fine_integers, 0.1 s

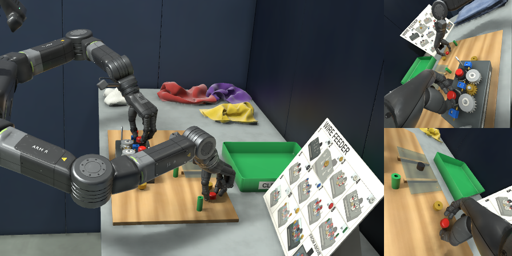R 691 -162 26, 0 0 -100, 80 60 0, 35, tips 15 22 124, 24 72 125, 6 72 125, -10 40 66, -22 39 59. L 498 72 105, 0 0 -100, -73 68 0, 19, tips 15 -29 125, 24 -63 126, 6 -63 126, -10 -40 66, -21 -39 59. Base. Camera 340 -1445 762, 19 91 -38, 98 -18 8
69066,-16245,2645,-13987,-28108,-14,3505,1516,2196,12419,2386,7207,12521,646,7196,12516,-1009,4026,6582,-2160,3890,5927,49832,7228,10540,-12562,28785,-4,1859,1495,-2903,12510,2405,-6250,12613,648,-6274,12580,-1015,-4029,6593,-2139,-3907,5931,0,0,0

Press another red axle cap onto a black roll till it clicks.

69066,-16243,2602,-13991,-28087,3,3635,1516,2096,12519,2383,7213,12518,593,7267,12519,-1014,4025,6556,-2091,3880,5851,49838,7243,10534,-12562,28782,1,170,1695,-5004,11705,2250,-5112,12214,547,-5432,12121,-1015,-4027,6388,-2089,-3906,5727,-2,6,2
